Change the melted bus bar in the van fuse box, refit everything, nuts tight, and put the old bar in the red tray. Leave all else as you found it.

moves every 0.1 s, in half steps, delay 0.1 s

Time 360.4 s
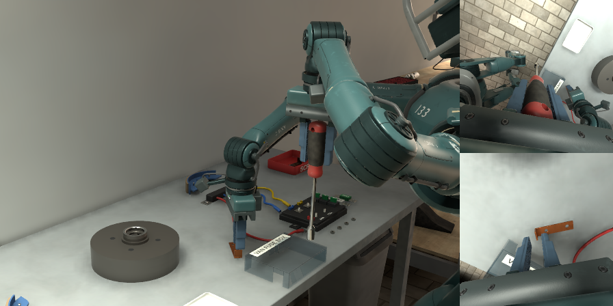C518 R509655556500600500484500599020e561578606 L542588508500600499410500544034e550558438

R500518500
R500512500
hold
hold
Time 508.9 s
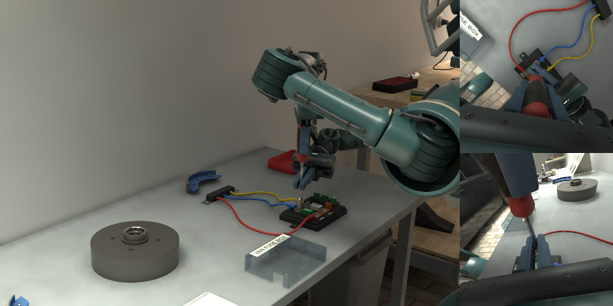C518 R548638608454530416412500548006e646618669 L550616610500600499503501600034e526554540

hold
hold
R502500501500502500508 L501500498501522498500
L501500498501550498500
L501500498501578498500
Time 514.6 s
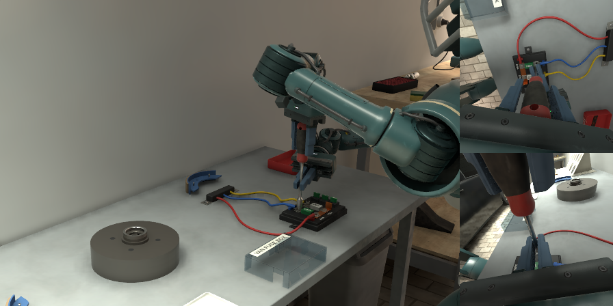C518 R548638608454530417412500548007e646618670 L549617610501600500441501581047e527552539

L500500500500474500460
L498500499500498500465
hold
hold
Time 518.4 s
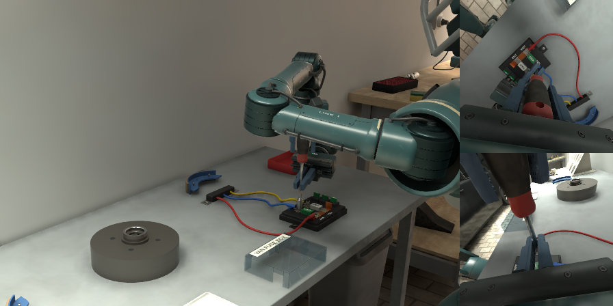C518 R548638608454530417412500548007e646618669 L549617611501600500400501507044e521574542

L500500500500492500500
L500500500500450500500
L500500500499406502500e502482496
L498500499499388502500
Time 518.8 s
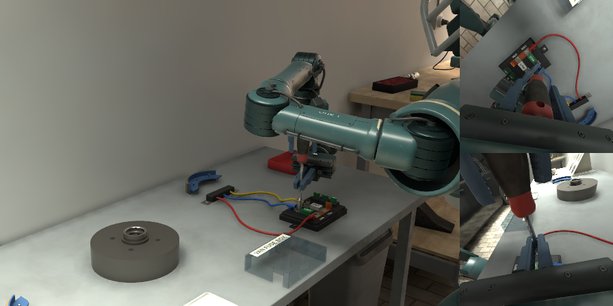C518 R548638608454530417412500548007e646618669 L549617611501600500400501492047e521574542

L501500498500384500500
L501500498498384499500
L500500500498382499500
L500500500500382500500
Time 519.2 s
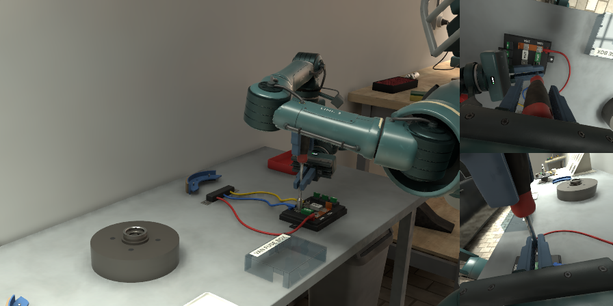C518 R548638608454530417412500548007e646618670 L549617610501600499441500419047e521571541

L500500500500384500500
L500498500500384500500e503480497
L500500500500382500500
L501500498498384499500
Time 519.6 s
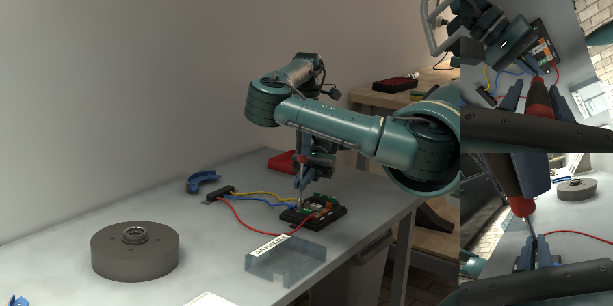C518 R548638608454530417412500548007e646618670 L549617611501600500526499403047e522568541

L498500499498384499500
L500498500499382502500
L500500500499384502500
L500500500500384500500e505478498
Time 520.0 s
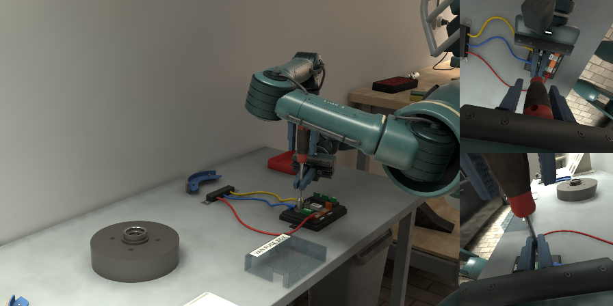C518 R548638608454530417412500548007e646618670 L549617610501600499591499460047e522565540

L500500500500382500500
L501500498500384500500
L500500500500384500500
L500500500498384499500
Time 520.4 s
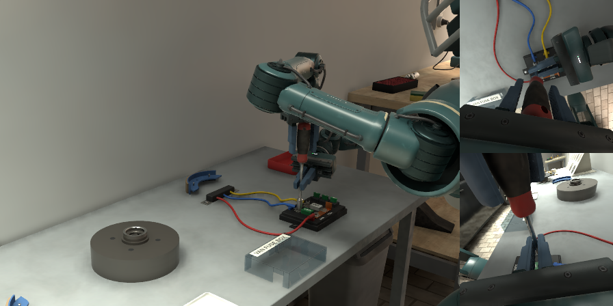C518 R548638608454530417412500548007e646618669 L549617610501600500589500545047e523561540

L500500500498384499500
L500500500500384500500e510474498
L501500498499384502500
L501500498497384501500
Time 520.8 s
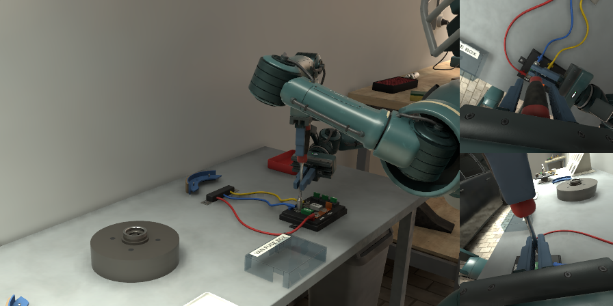C518 R548638608454530417412500548007e646618669 L549617610501600500521500598047e525556539

L500500500498384499500
L498500499500384500500
L500500500500390500460
L500500500500432500460
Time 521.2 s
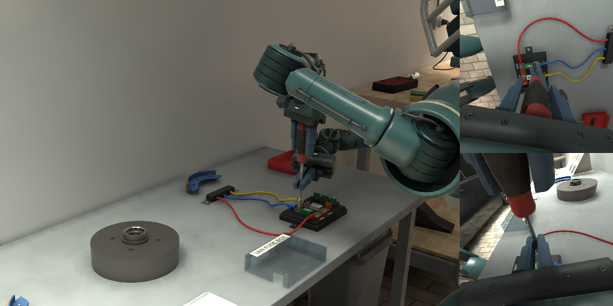C518 R548638608454530417412500548007e646618670 L549617610501600500439501579047e527552539

L500500500500478500460
L500500500500496500464
hold
hold
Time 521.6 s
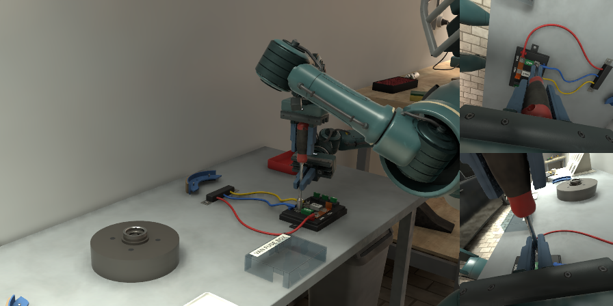C518 R548638608454530417412500548007e646618670 L549617610501600500417501556033e528550539

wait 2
L500500500500524500500
L501500503498552499500
L501500503499580497500
L502500501501600498500
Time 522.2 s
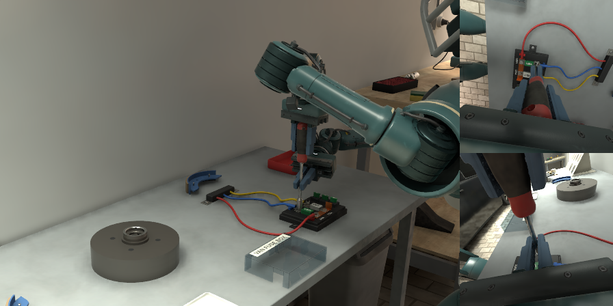C518 R548638608454530417413500549007e646618670 L549617610501600499430501571033e527551540

L501500498501610498500
L500500500501612498500e493516501
L500500500501612498500
L502500501500612500500
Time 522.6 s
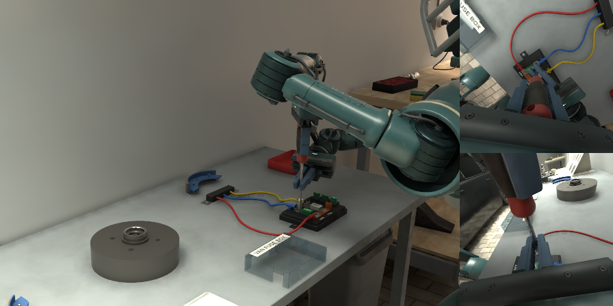C518 R548638608454530417413500548007e646618670 L549617610501600499502501600033e525556540

L501500498500614500500
L501500498501612498500
L500500500501612498500
L500500500500614500500
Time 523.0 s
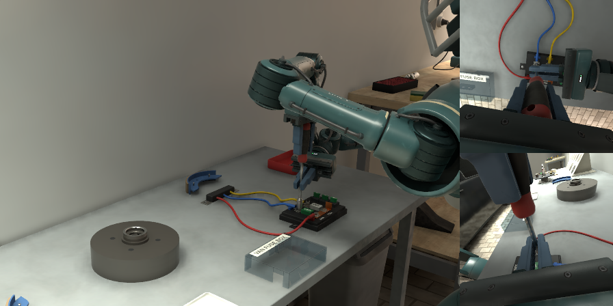C518 R548638608454530417412500548007e646618669 L549617610500600499576500564033e524560540

L500500500500614500500e497512501
L500500500500612500500
L500500500502614501500
L500498500502612501500
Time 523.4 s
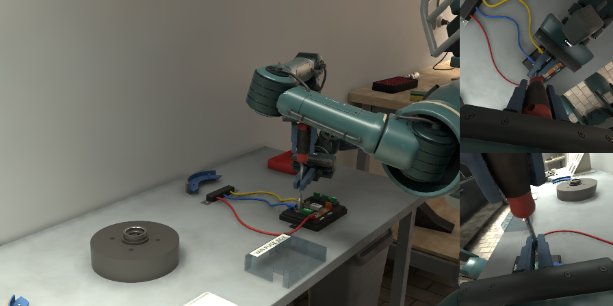C518 R548638608454530417412500548007e646619670 L549617610500600499599500484033e523564541

L500498500502612501500
L500500500502612501500
L498500499503614499500e496510498
L497500501503614499500
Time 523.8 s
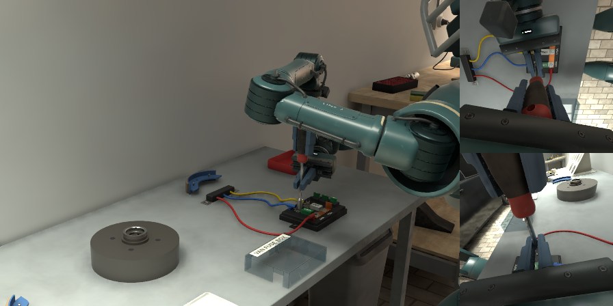C518 R548638608454530417412499548007e646618670 L549617610500600500553500415033e522568541

L499500502502614501500
L501500503502612501500
L499500502502612501500
L499500502503614499500
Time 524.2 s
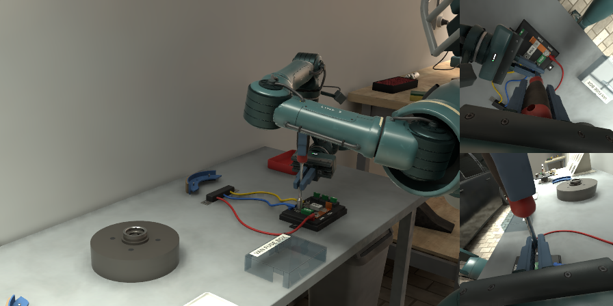C518 R548638608454530417413500548007e646618669 L549617610501600500471500404033e521570541

L499500502503614499500
L501500503503614499500e500504500
L501500503503612499500
L502498501503604499513
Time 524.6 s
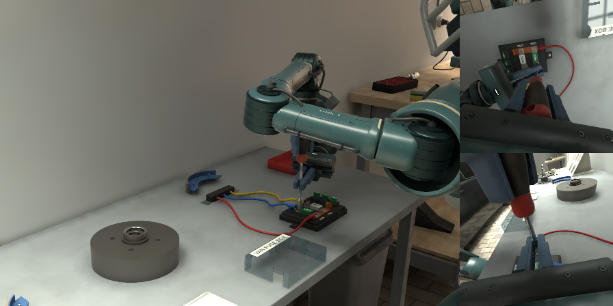C518 R548638608454530417413500549007e646618669 L549617610501600499409501460033e521572541

L502498501503566499500
hold
hold
L500502500500492500500
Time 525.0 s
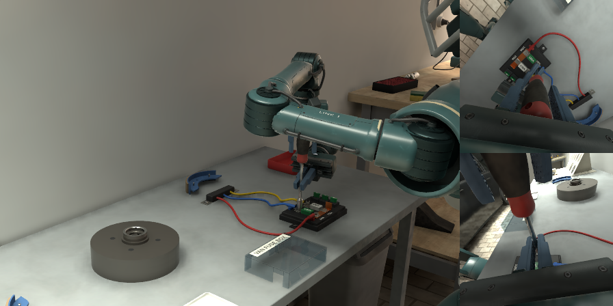C518 R548638608454530417412500548006e646619670 L549617610502600500400502509046e521574542

L500502500497452501500
L500500500497406501500
L500498500499386502500
L500500500500384500500
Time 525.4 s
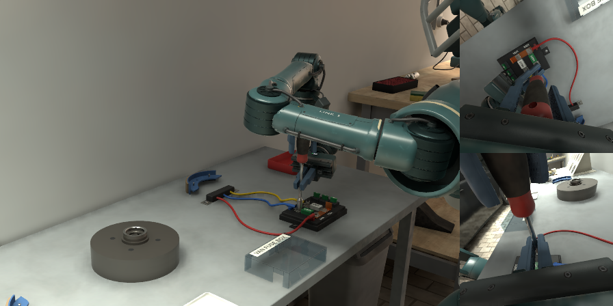C518 R548638608454530417412500548006e646618670 L549617610501600499404501472046e521573542

L498500499500384500500e501482494
L498500499500382500500
L501500498500384500500
L501500498498384499500
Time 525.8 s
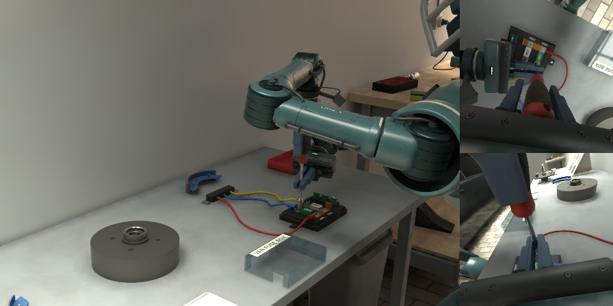C518 R548638608454530417412500548006e646618670 L549617610501600500461500408046e521570541

L500500500498382499500
L500500500500384500500
L500500500500384500500
L500500500498384499500e503482497
